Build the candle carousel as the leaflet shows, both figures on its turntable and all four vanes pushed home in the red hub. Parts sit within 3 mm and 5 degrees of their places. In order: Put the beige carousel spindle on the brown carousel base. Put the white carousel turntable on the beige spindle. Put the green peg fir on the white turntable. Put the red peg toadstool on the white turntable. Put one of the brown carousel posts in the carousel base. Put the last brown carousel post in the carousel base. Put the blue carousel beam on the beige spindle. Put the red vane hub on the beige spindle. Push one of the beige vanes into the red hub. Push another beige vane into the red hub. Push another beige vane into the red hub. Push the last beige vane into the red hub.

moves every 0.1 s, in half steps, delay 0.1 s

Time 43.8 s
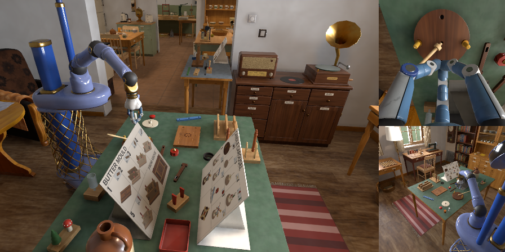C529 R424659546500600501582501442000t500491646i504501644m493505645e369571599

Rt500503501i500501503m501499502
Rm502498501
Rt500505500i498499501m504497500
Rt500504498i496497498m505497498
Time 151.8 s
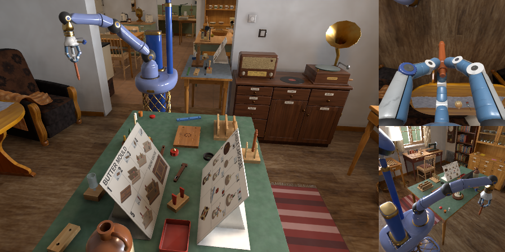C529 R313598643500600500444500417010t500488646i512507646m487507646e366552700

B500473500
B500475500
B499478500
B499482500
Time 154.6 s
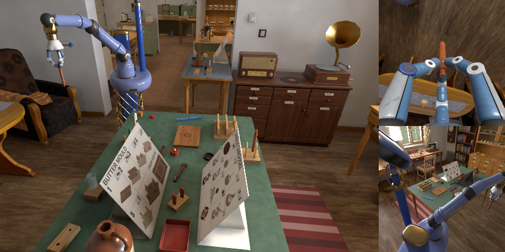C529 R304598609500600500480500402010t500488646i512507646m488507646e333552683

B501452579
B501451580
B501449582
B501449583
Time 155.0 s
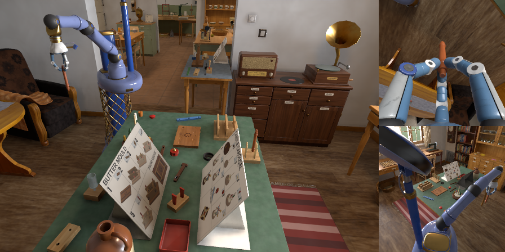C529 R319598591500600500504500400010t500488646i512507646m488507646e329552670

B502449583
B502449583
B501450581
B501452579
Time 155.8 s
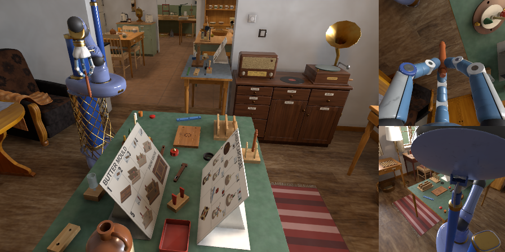C529 R361598567500600500552500414010t500488646i512507646m488507646e333552641

B500460564
B500464559
B500467553
B500470548
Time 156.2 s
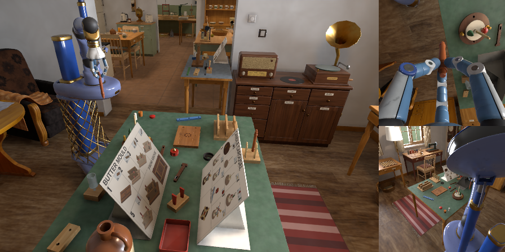C529 R380598564500600500568500426010t500488646i512507646m488507646e338552631

B500474543
B500478537
B499481530
B499485523
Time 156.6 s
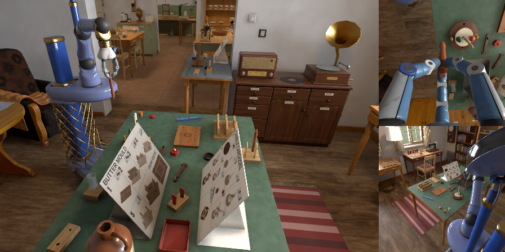C529 R394598564500600500577500436010t500488646i512507646m488507646e343552625

B500490517
B500494510
hold
hold
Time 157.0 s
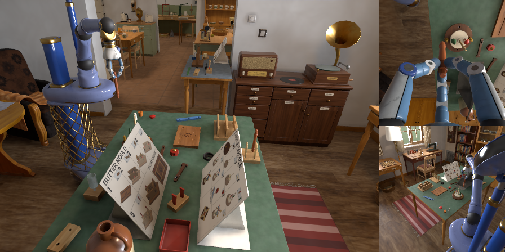C529 R399598565500600500580500440010t500488646i512507646m488507646e345552622

hold
hold
hold
hold
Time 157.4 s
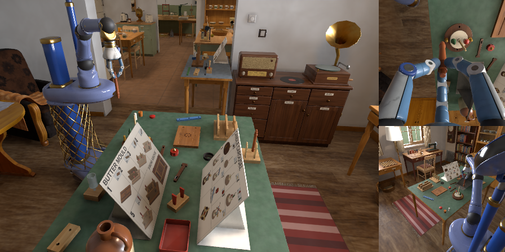C529 R399598564500600500580500440010t500488646i512507646m488507646e345552622

hold
Ri485494492m514492492 B501498500
B505490502
B511477504
B516464505
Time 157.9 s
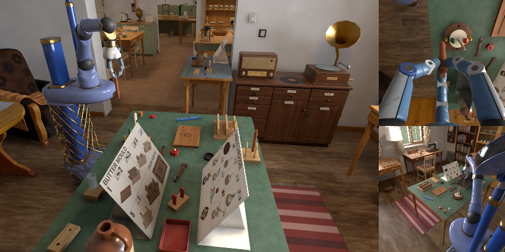C529 R401598562500600500580500441010t500488646i511507646m488507646e345552621

B520455506
B522453507
B521455507
B517462506
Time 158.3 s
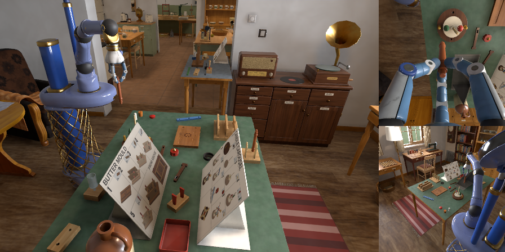C529 R410598543500600500582500442010t500488646i511507646m488507646e353552602

B512473504
B506488502
hold
hold
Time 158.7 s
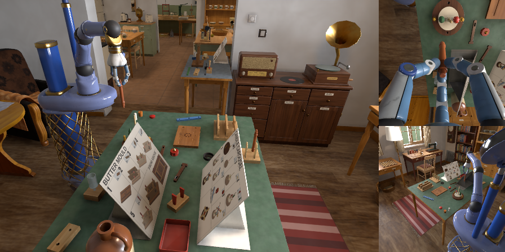C529 R414598535500600500582500443010t500488646i511507646m488507646e358552591

hold
hold
hold
R503520499
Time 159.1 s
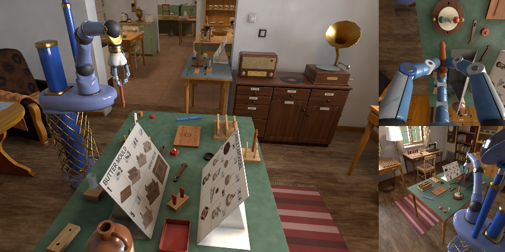C529 R414598535500600500582500443010t500488646i511507646m488507646e358552591

R505546496
R508570493
R511586492498500499500
R511598492
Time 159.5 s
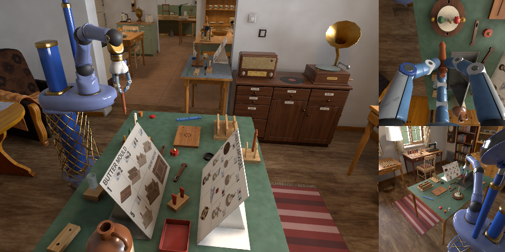C529 R415610534500600500582500443010t500488646i511507646m488507646e357552590

R509602491
R510598489497498496500
R511590492
R507568495498500499500
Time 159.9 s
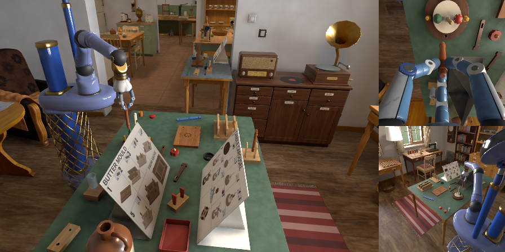C529 R418630532501600499583499444010t500488646i511507646m488507646e358556587

R505548496
R503524499
hold
Rt500510495i486493492m514493492
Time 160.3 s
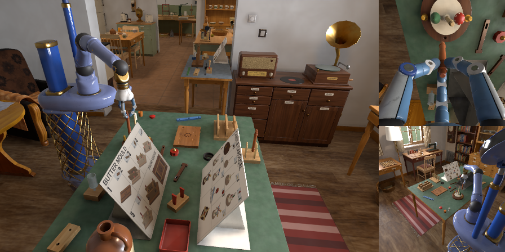C529 R419641531501600499583499444010t500488646i511507646m488507646e360559585

hold
hold
hold
R501498498
hold
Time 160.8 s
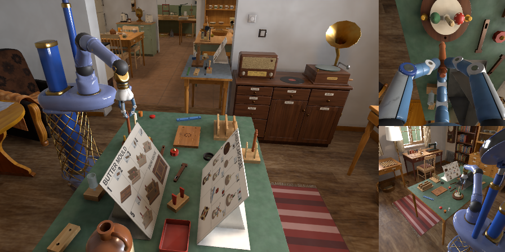C529 R419641531501600498583498444010t500488646i512507646m488507646e359559585

hold
R500498500
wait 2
R506522497
R513544493502500501500e512530481
R516556490501500503500e517540477
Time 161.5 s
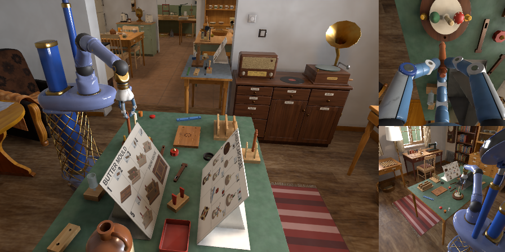C529 R419643531501600498583498444010t500488646i512507646m488507646e360560584

R514560491
R509554496500500500500
R503542499
R500522500
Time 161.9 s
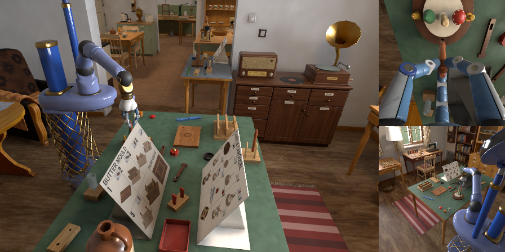C529 R422655529500600500583500444010t500488646i512507646m488507646e364568580

hold
hold
hold
R498500499
hold
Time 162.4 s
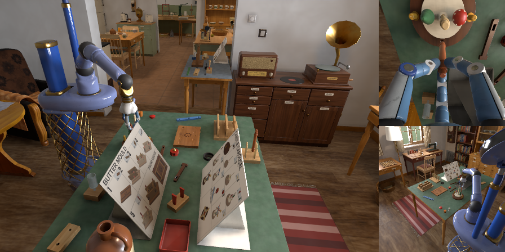C529 R422658529500600499583500444010t500488646i512507646m488507646e364569580

R501506498
R501510498
R500512500
R499512502
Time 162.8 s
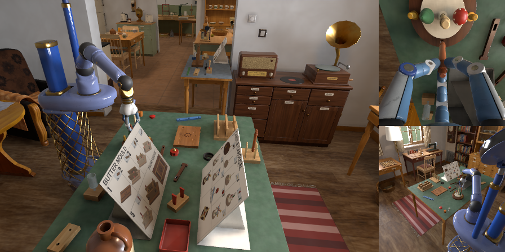C529 R422660529500600499583500444010t500488646i512507646m488507646e364570579

R500512500
R500512500
R500512500
R500510500
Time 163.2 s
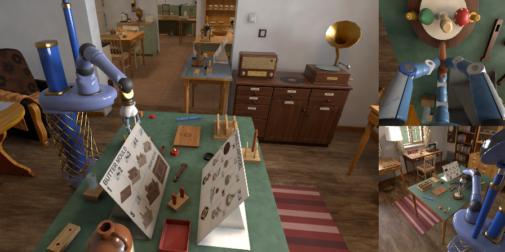C529 R422663529500600499583500444010t500488646i512507646m488507646e365571579

R500506500
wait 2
Rt500507496i489495494m511495494
Rt500503499i496498498m504498498
Rt500499500i501500500m499500500
Rt500499500i501501500m499500500
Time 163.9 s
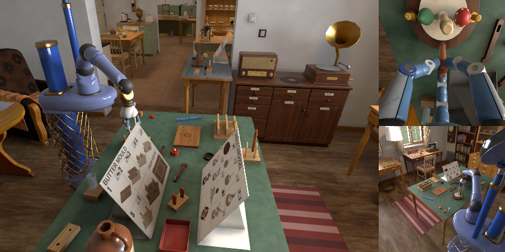C529 R422664529500600499583500444012t500487647i513507647m487508646e365572579

Rt500498500i501501500m499501500
Rt500498500i502501500m498501500
Rt500493500i505503500m495503500
Rt500491500i507504500m493504500
Rm495503500
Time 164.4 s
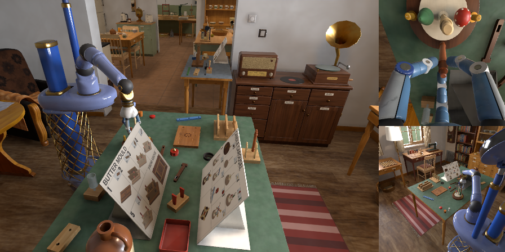C529 R422664529500600499583500444022t500482647i516509647m483510646e365572579

Rt500496500
hold
hold
hold
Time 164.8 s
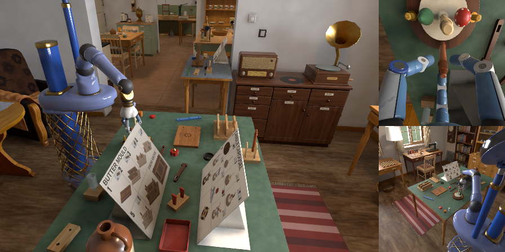C529 R422664529500600499583500444032t500476647i521512647m479512647e365572579

hold
R500474500t500499500i501501500m499500500
R500442500
R500412504t500499500
R500396513
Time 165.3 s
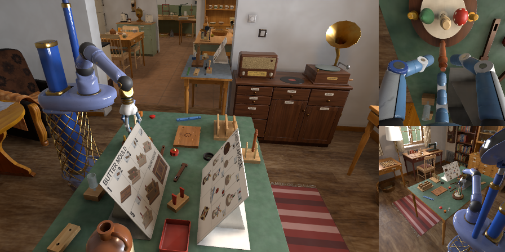C529 R422658529500600499583500444033t500476647i521513647m479512647e364569580

R496404546499496502500
R492428579501490503500
R490458605502488501500
R490486619502488501500e467434555
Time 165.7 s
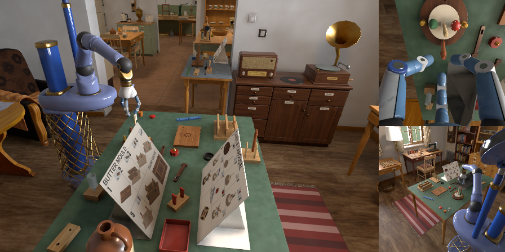C529 R421638538500600499585500447034t500475647i522513647m478512647e360556588

R489498625502488501500
R489500625502486501500
R489500625502486501500
R489502625504486502500
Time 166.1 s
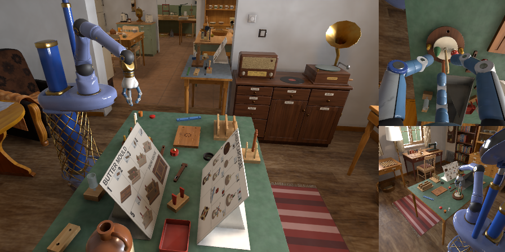C529 R419636565500600498589499455034t500475647i522513647m478512647e353542602

R491502626504486502500
R491500626502488501500
R489500625502488501500
R488500627504486500500
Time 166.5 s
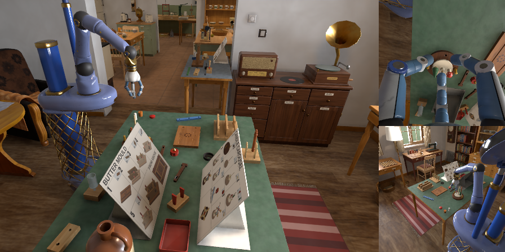C529 R417636592500600498593499464034t500475647i522513647m478512647e350534616

R488500627504486500500
R489500625502486501500e486488540
R489500625502486501500
R489502625502488501500
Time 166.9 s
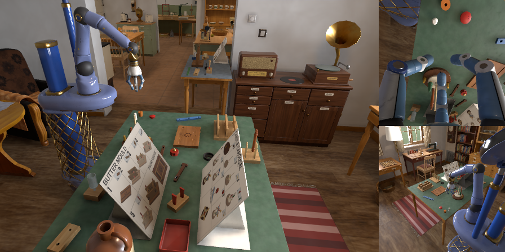C529 R414636620500600499597500474034t500475647i522513647m478512647e346530627

R490502628502488501500
R491500626504486502500
R489500625504486500500
R488500627503486499500
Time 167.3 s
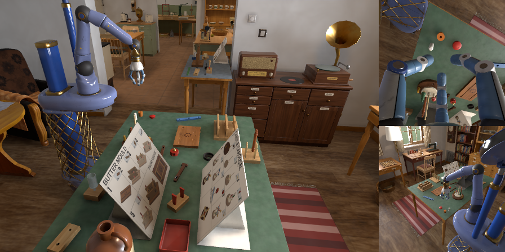C529 R412636647500600498599500484034t500475647i522513647m478512647e345529635

R488500627502486501500
R490502628504486502500
R491502626504488500500e551516511
R489500625503488499500e554520517
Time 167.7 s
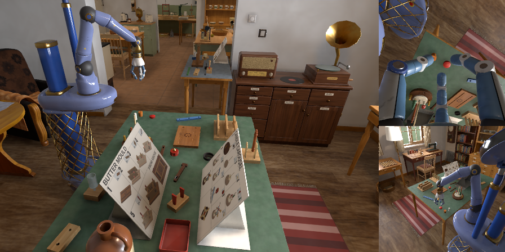C529 R410636674500600499600500494034t500475647i522513647m478512647e351530639

R488500627503486499500e558524528
R488500627502486501500
R489500625502488501500
R488502622503488499500
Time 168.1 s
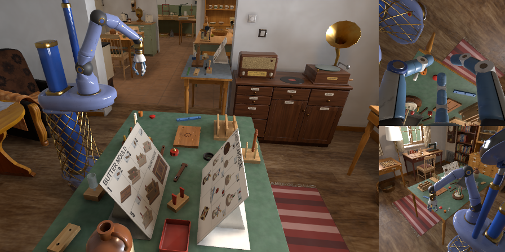C529 R407636702500600499600500504034t500475647i522513647m478512647e364536645

R489502616503488499500
R490500605503488499500
R491500586503490499500
R493500564503492499500e522528536
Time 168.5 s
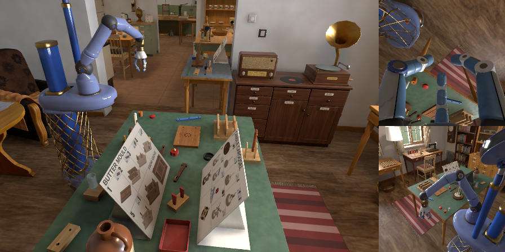C529 R405636727500600499599500513034t500475647i522513647m478512647e374543659

R498500535
hold
hold
hold
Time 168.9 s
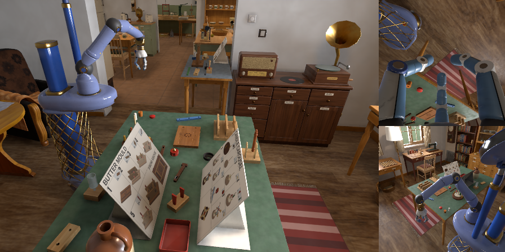C529 R404636736500600500599500516034t500475647i522513647m478512647e377547664

R500500500
B499504500
B498512500
B496521499
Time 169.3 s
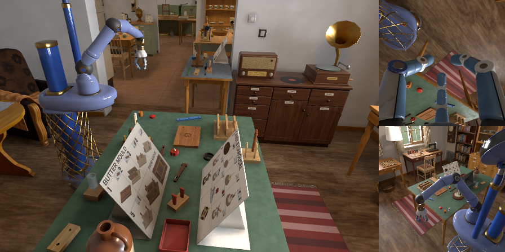C529 R404636736500600500599500516034t500475647i522513647m478512647e377547665

B494528499
B493533499
B493536499
B493535499
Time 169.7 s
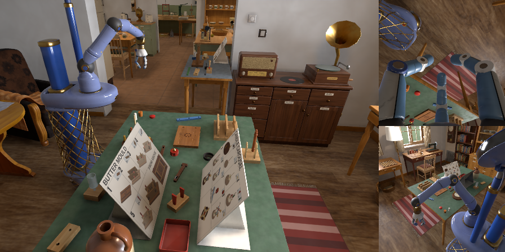C529 R403636748500600500599500516034t500475647i522513647m478512647e375547676

B493532499
B494527499
B496521499
B498512500
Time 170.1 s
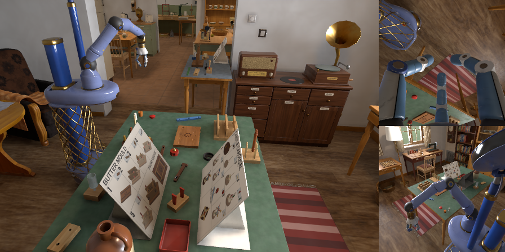C529 R401636762500600500599500516034t500475647i522513647m478512647e374547690

hold
hold
hold
hold
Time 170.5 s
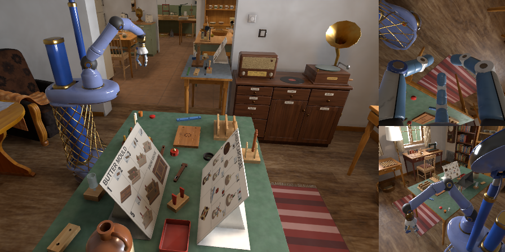C529 R401636765500600500599500516034t500475647i522513647m478512647e374547693

hold
hold
B500501499
B500503495
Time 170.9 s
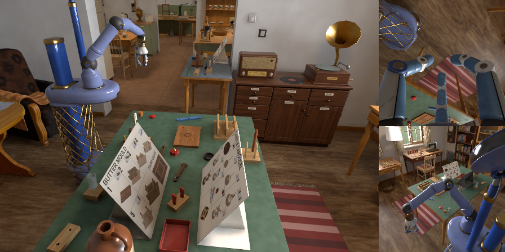C529 R401636765500600500599500516034t500475647i522513647m478512647e374547693

B500507488
B500511481
B500514474
B500518468
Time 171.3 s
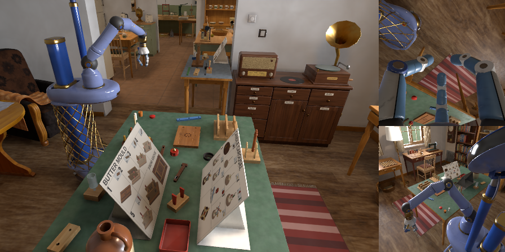C529 R405636765500600500599500512034t500475647i522513647m478512647e375547694

B501522462
B501526456
B501529450
B501531445
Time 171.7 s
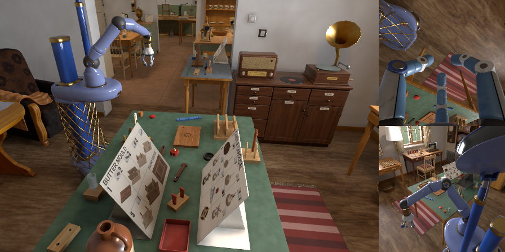C529 R416636762500600500600500501034t500475647i522513647m478512647e378547696

B501534440
B502538435
B502540431
B502541428
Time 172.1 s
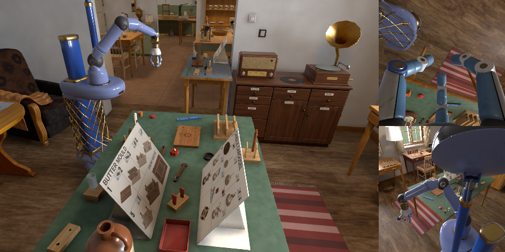C529 R433636756500600500598500483034t500475647i522513647m478512647e383547697

B502543425
B503545422
B503546419
B503547418
